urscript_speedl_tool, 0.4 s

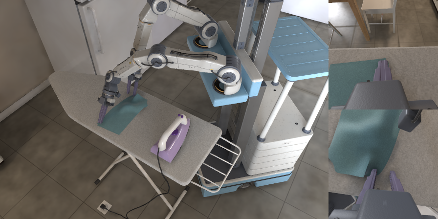R -225 1139 1144, -23 94 -26, -88 -9 46, 29. L -374 1139 938, -34 74 -58, -87 0 50, 0. Camera 2035, -2 75 66, 100 3 0

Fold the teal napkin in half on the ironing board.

speedl(in_tool([0.012, -0.029, 0.001, 0.00, 0.00, 0.00]), a=5) # right
rq_move(161) # right
speedl(in_tool([0.000, 0.000, 0.000, 0.00, 0.00, 0.00]), a=5) # left
rq_move(255) # left
